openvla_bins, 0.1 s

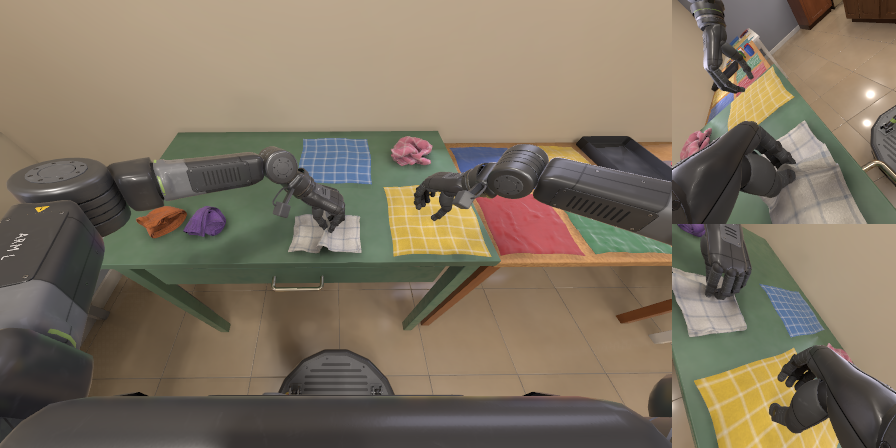R 237 -35 602, -1 60 80, -57 -66 49, 32, tips 15 24 124, 21 70 125, 4 70 126, -13 71 122, -28 72 109. L -18 6 632, 0 60 80, -100 0 0, 0, tips 15 -37 125, 23 -50 126, 5 -51 126, -13 -47 122, -28 -49 109. Base. Head 0 52. Camera 1413, 0 -60 -80

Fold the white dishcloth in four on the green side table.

128 128 128 128 128 128 85 128 128 128 128 128 128 128 128 128 128 128 128 128 128 128 128 125 124 128 128 128 0 128 128 128 128 128 128 128 128 128 128 128 128 128 128 128 128 128 128 128 128
